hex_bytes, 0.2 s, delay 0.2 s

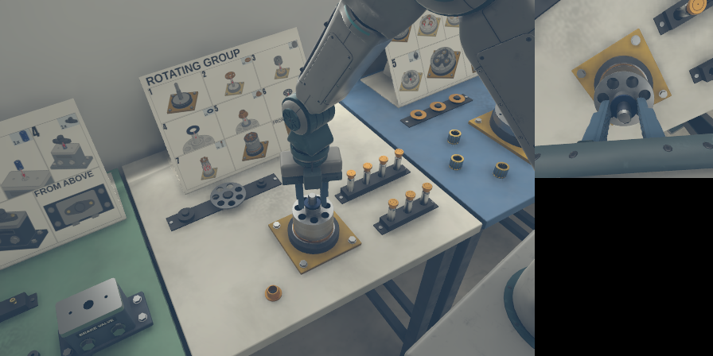R 31 632 582, 1 100 0, 100 -1 3, 34. Camera 746, -7 69 72, 100 10 0

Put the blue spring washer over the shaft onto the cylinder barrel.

8007FE80A80080080097E
